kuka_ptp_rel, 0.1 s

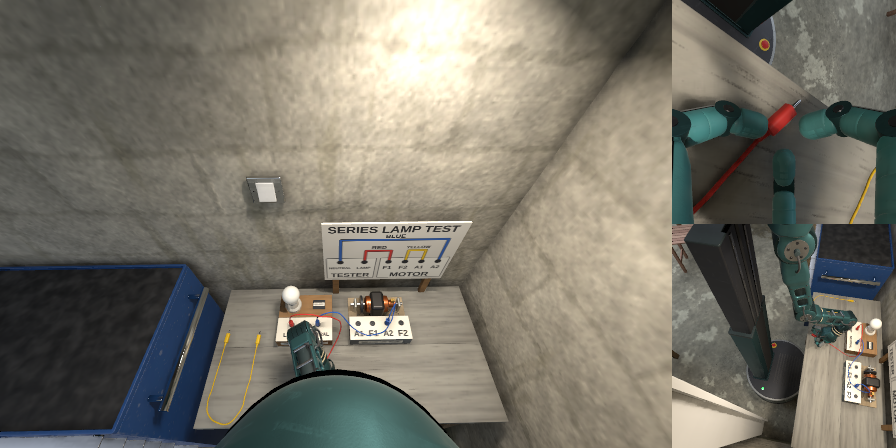R joints -19 4 64 -16 -101 -88, 225 83 24, -56 24 -79, -3 95 31, 28, tips 0 -23 137, 19 11 136, -19 11 136. Torso joints 841. Base. Camera 107 0 955, 67 1 -74, 1 -100 0

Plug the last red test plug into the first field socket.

PTP_REL {A1 -0.06, A2 0.45, A3 -1.83, A4 0.09, A5 1.35, A6 0.45}
GRIP(23.7)
SET_thumb({thumb_x 0.0, thumb_y 4.2, thumb_z 0.5})
SET_index({index_x -1.3, index_y -0.5, index_z -0.5})
SET_middle({middle_x 2.4, middle_y -1.4, middle_z -0.1})
